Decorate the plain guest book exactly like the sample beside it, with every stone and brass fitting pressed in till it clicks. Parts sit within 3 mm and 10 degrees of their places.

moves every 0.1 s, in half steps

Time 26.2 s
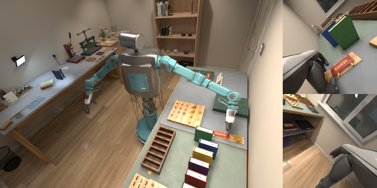C539 R352716479500600500462500407096t515488623i521606624m504606625e348695568 L613736412499600497535503593027t516482607i516424608m506457574e584683492

R500544500e494540501 L500544500e490556492
R500530502e491534498 L500530500e493552495
Re493518497 Le495534497
hold
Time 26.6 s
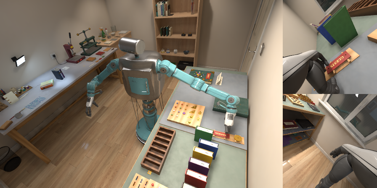C539 R352722479500600500463500407096t515488623i521606624m504606625e346702568 L613742412499600497535503593027t516482607i516424608m506457574e582694490

hold
hold
hold
L500502500
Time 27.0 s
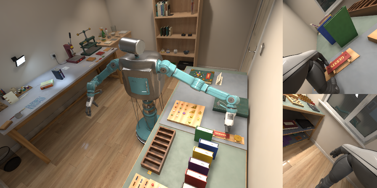C539 R352722479500600500463500407096t515488623i521606624m504606625e346701568 L614742412499600497535503593027t516482607i516424608m506457574e582694490

L496502499
L488504492500504500500
L476506485500506500500
L466510479500508500500
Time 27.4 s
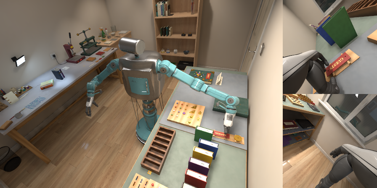C539 R352722479500600500463500407096t515488623i521606624m504606625e346701568 L611743411499600497538503593027t516482607i516424608m506457574e581694490

L465514479500508500500
L469516482500508500500
L478518486
L490518492
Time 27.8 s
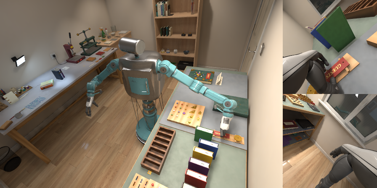C539 R352722479500600500463500407096t515488623i521606624m504606625e346701568 L605746407499600497542503591027t516482607i516424608m506457574e579696487

L497518497
L500518500
L500516502
L500510500
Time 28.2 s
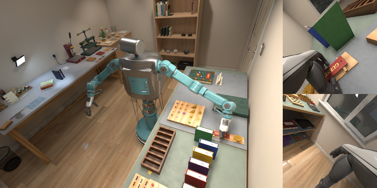C539 R352722479500600500463500407096t515488623i521606624m504606625e346701568 L604750407499600497542503591027t516482607i516424608m506457574e578697486

hold
hold
hold
Lt501495500i501505500
hold
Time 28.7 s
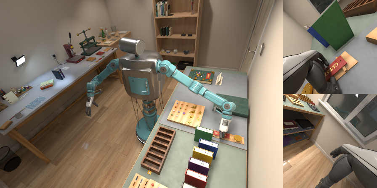C539 R352722479500600500463500407096t515488623i521606624m504606625e346701568 L604750407499600497542503591024t516480607i517426608m506457574e578697486

Li501505500
Li500505500
Lt500503500i500501500
Lt500501499i500502499m500500499
Lt499498499i500502499m500500497
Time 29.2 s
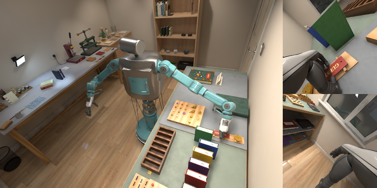C539 R352722479500600500463500407096t515488623i521606624m504606625e346701568 L604750407499600497542503591022t517480607i517430608m506457574e578697486

Lt500497499i501504499
Lt500497499m500500497
Lt500497499m500500497
L500502500i500505499m500500497
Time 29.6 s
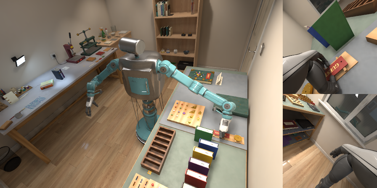C539 R352722479500600500463500407096t515488623i521606624m504606625e346701568 L604750407499600497542503591020t517478606i517430608m506457571e578697486

Lt500497499m500500497
Lt500496499i500506498m500500497
L500502500
L500498500t500495499i501507498m500500497
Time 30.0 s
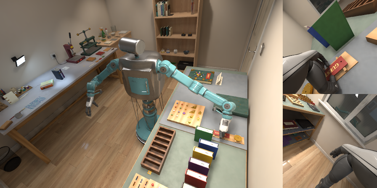C539 R352722479500600500463500407096t515488623i521606624m504606625e346701568 L604750407499600497542503591020t517478606i517430608m506457567e578697486

L500492500
L500480500
L500468500m500499498
L500456502498490500500
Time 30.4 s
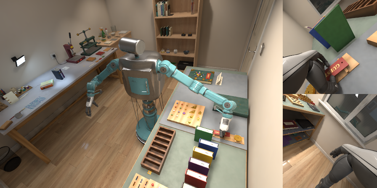C539 R352722479500600500463500407096t515488623i521606624m504606625e346701568 L604746407499600497542503591020t517478607i517430608m506456564e579696487

L505448511498478500500
L515444546500466500500
L528442580500456500500
L539460606500448500500
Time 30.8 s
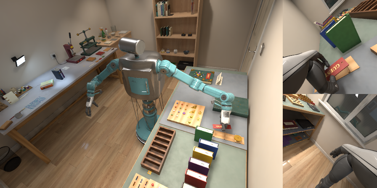C539 R352722479500600500463500407096t515488623i521606624m504606625e346701568 L606736413499600496525504597020t517478607i517430608m506455563e582700502

L545480617500448502500
L547494623500448502500
L547500623500448500500
L545502623502448500500
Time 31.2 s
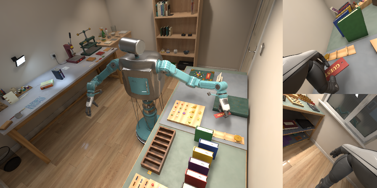C539 R352722479500600500463500407096t515488623i521606624m504606625e346701568 L618732441501600496482504598020t517478607i517430608m506455563e579709523

L544502621502448502500
L546504621502448502500
L546504619500448500500
L544504619500448500500e462518548
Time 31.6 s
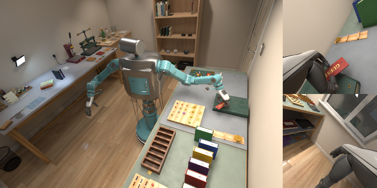C539 R352722479500600500463500407096t515488623i521606624m504606625e346701568 L628732466502600496447504585020t517478607i517430608m506455563e572713537

L543506615502450500500e466516539
L533514591502450500500
L522520561502450500500
L511520530500458500500
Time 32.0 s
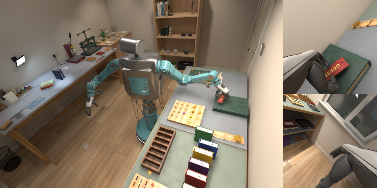C539 R352722479500600500463500407096t515488623i521606624m504606625e346701568 L636734485503600498420504559020t517478607i517430608m506455563e565717543

L505516511500470500500
hold
L500504498502496500500
hold
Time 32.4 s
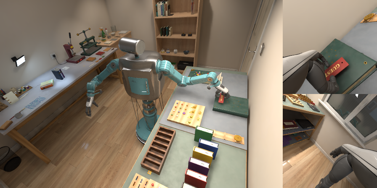C539 R352722479500600500463500407096t515488623i521606624m504606625e346701568 L636736487503600498412504548020t517478607i517430608m506455563e563719542

hold
hold
hold
hold
L496510493500498500500
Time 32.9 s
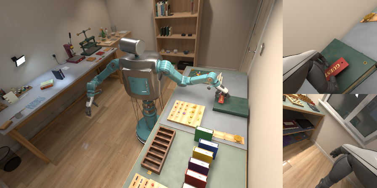C539 R352722479500600500463500407096t515488623i521606624m504606625e346701568 L636737487503600499412504548020t517478607i517430608m506455563e563719542

L493522487
L493526489
L497522497
L500516500
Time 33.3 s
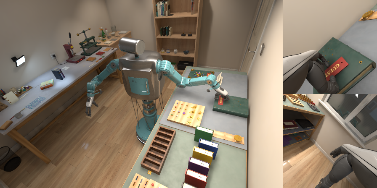C539 R352722479500600500463500407096t515488623i521606624m504606625e346701568 L635741485503600499412504547020t517478607i517430608m506455563e561720541

L500510500
hold
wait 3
Lt500497499i500503499
Lt500500501i500501500
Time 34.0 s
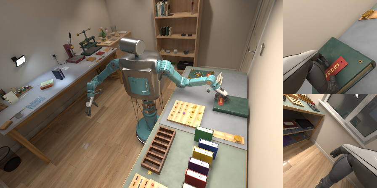C539 R352722479500600500463500407096t515488623i521606624m504606625e346701568 L635742485503600499412504547020t517478607i517430608m506455563e561721541

Lt500501500i500499500
Lt500502500i500498500
Lt500503500i500497500
Lt499505500i499494500m500501503
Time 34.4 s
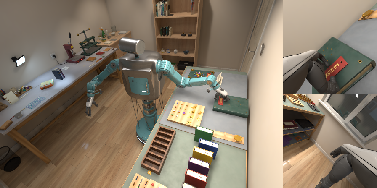C539 R352722479500600500463500407096t515488623i521606624m504606625e346701568 L635742485503600499412504547023t517480607i517428608m506455563e561721541

Lt499503499m500500506
Lm500501507
Li500499499m500500506
Lm500500505
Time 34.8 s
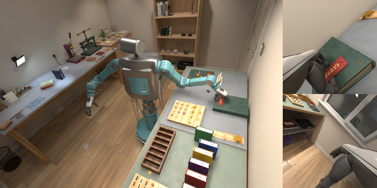C539 R352722479500600500463500407096t515488623i521606624m504606625e346701568 L635742485503600499412504547028t516483606i516424608m506457570e561721541

hold
Lm500500502
hold
Lm500500501
hold
L500498500t501497500i500503500
L500492500t501495500i501505500
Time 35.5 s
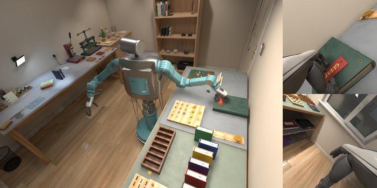C539 R352722479500600500463500407096t515488623i521606624m504606625e346701568 L635742485503600499412504547027t516482606i516424607m506456574e561721541

L500486500
L500486500i501505500
L500486500t500498500
L500480500
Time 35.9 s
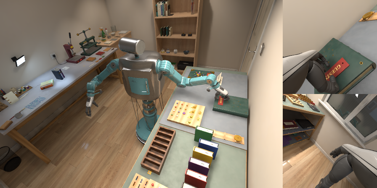C539 R352722479500600500463500407096t515488623i521606624m504606625e346701568 L635739485503600499412504547019t517477606i517430607m506456574e562720541

L494472501500502500500t500502500i500501500
L471470500500516500500t500500499i500503499m500500499
L445474500500534500500t501499500i499500500m499500500
L416482503500556502500t500498500i500501500m500500499
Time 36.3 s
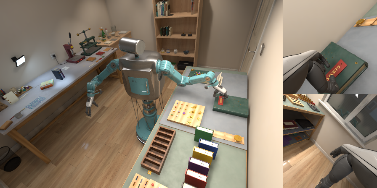C539 R352722479500600500463500407096t515488623i521606624m504606625e346701568 L629734485504600498418504557018t517477606i517432607m506456574e562719544

L398488501500572502500i500499501m500500501
L387494501500580502500t500499500i500501500m501500500
L383500500500582502500t500499500i500499500m500500501
L384502502498582502500e470492540
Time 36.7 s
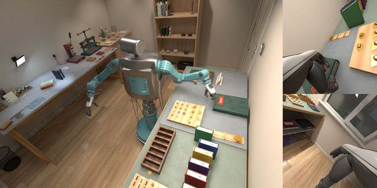C539 R352722479500600500463500407096t515488623i521606624m504606625e346701568 L607732486502600498460503591016t517475606i517432607m507456574e555717556

L384502502498582502500
L385500500500582502500
L385500500500582502500
L383502500500582502500
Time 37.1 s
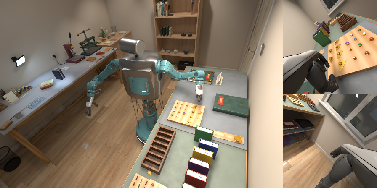C539 R352722479500600500463500407096t515488623i521606624m504606625e346701568 L582732486501600497517503598016t517475606i517431607m506456575e552715562

L383504500500582502500e503496503
L387514501500582502500e516484507
L397526499501582504500e528478506
L426538500501582504500e551468499
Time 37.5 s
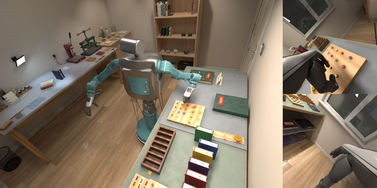C539 R352722479500600500463500407096t515488623i521606624m504606625e346701568 L559735487499600498569503572016t517475606i517431607m506456575e554712564

L457544500500580502500e561470482
L482536500500566502500
L494520499500548502500
L498510500500524500500
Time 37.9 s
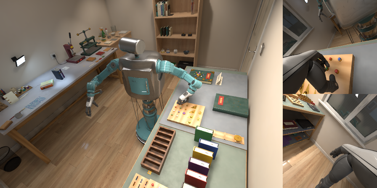C539 R352722479500600500463500407096t515488623i521606624m504606625e346701568 L553742487497600499595503532016t517475606i517431607m506456575e565707559

L500504500500508500500
R500500500 L500500500
hold
hold
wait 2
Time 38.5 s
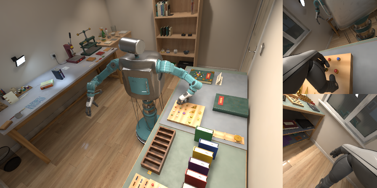C539 R352722479500600500463500407096t515488623i521606624m504606625e346701568 L553742487497600499596503529016t517475606i517431607m506456575e566707559

L495512507t501495500i501505500
L492524512
L494528510
L497524505i500505500
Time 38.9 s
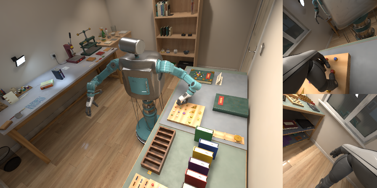C539 R352722479500600500463500407096t515488623i521606624m504606625e346701568 L552746489497600499596503529010t518471606i518436607m506456575e563708560

L500514502t500499500
L500506500t500498500i500505500
Lt500497500i501505500
hold
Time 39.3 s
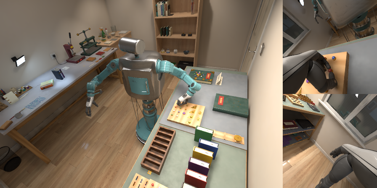C539 R352722479500600500463500407096t515488623i521606624m504606625e346701568 L552748489497600499596503529005t518468606i518441607m506456575e562708561

Lt500497500i500505500
Lt500501500i500501500m500500499
Lt500499499i500501499m500500497
hold
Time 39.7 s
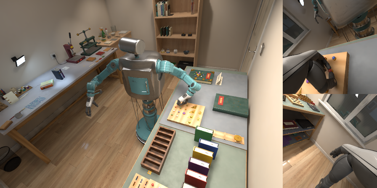C539 R352722479500600500463500407096t515488623i521606624m504606625e346701568 L552748489497600499596503529004t518468606i519443608m506456574e562708561

Lt500497499i500503499m500500497
Lm500500497
hold
Lm500500497
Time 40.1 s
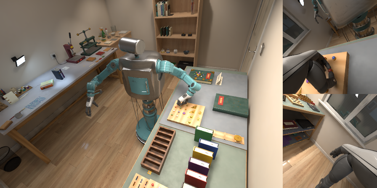C539 R352722479500600500463500407096t515488623i521606624m504606625e346701568 L552748489497600499596503529002t518466606i518442608m506456569e562708561

hold
L500500500
L502498500
L502494500
L500490500
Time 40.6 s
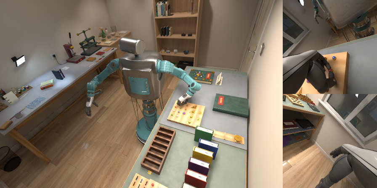C539 R352722479500600500463500407096t515488623i521606624m504606625e346701568 L552747489497600499596503529002t518466606i518442608m506456568e563708561

L498484500
L500476500
L506466499500494500500
L516456498500482500500
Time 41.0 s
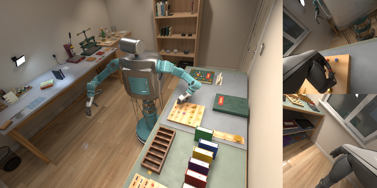C539 R352722479500600500463500407096t515488623i521606624m504606625e346701568 L552742489497600499595503530002t518466606i518442608m506456568e564707561

L541454501500468500500
L578454501500454500500
L606464498500446500500
L618480498500444500500
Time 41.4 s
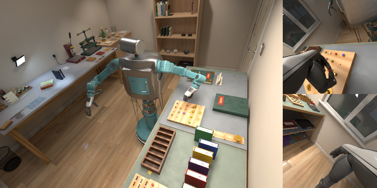C539 R352722479500600500463500407096t515488623i521606624m504606625e346701568 L567733489497600498582503558002t518466606i518442608m506456568e565703563

L623494499500444500500
L625500498500442498500
L625502500500442498500
L625502498500442498500
